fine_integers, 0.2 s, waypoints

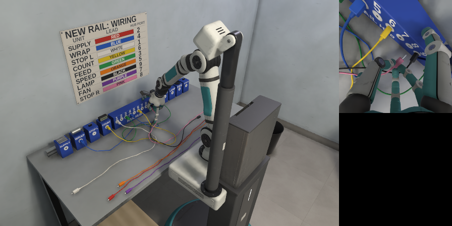R 593 -90 68, 43 -2 -90, -21 -97 -8, 9, tips 0 -12 147, 89 -29 145, 7 11 147, -7 10 146, -89 -29 145. Base. Camera -408 812 969, 57 -60 -57, -72 -69 1
59324,-9026,6828,-30118,3552,-6832,907,0,-1216,14667,8908,-2864,14475,703,1053,14702,-732,1048,14635,-8933,-2928,14514,0,0,0

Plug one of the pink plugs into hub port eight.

59326,-9044,6958,-30065,3555,-6901,0,0,-507,14269,8917,-2862,14468,306,419,14300,-408,614,14393,-8921,-2935,14521,-17,4,-1
